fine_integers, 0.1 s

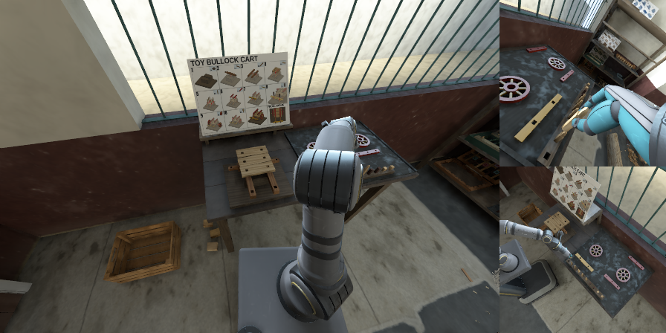R 485 -230 965, 21 1 -98, 18 -98 3, 0, tips 13 31 104, 13 51 105, 5 38 53. Base. Camera 17 156 1448, 65 -2 -76, -3 -100 0
48463,-23010,96460,31040,2874,3249,36,1274,3125,10394,1314,5080,10473,518,3762,5259,0,0,0

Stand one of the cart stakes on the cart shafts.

50006,-16803,96445,31049,3250,3154,48,1380,4250,10023,1488,3994,10112,516,3765,5251,-1,23,0
